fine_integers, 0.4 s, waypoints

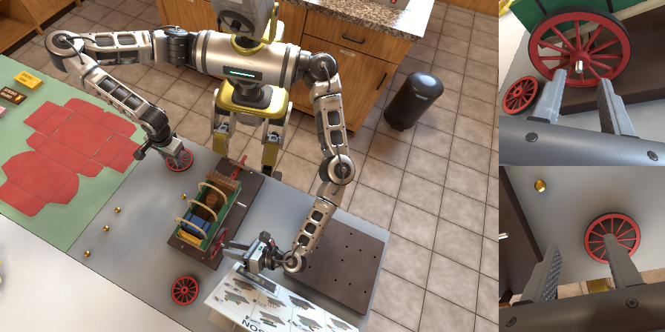R 320 -199 133, 0 0 -100, -24 -97 0, 46. L 551 65 67, -5 -93 -37, -77 27 -58, 34. Base. Camera 721 146 953, -47 -9 -88, -22 97 2
31971,-19902,13321,-31146,3825,-34,4583,55068,6504,6658,9234,-20411,13535,3382,0,0,0

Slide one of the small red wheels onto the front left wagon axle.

31965,-19904,13327,-31146,3826,-35,4583,54067,10250,6449,8884,-24961,9250,3382,-2,7,3
